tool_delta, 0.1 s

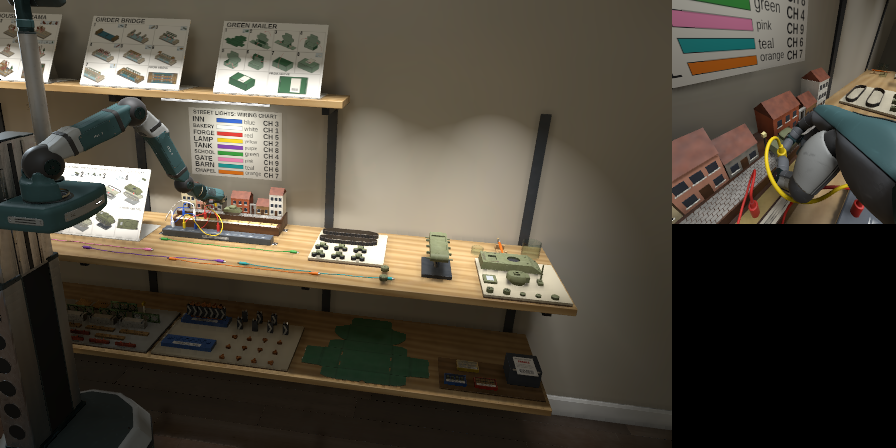R -494 708 2114, -13 73 67, 97 -5 24, 2, tips 16 35 106, 19 57 109, 7 46 62. Base. Camera 822, 1 35 94, 100 -4 0

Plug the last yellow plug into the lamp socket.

R482498530501501500498t504519489i503482488m500500500 B500500500
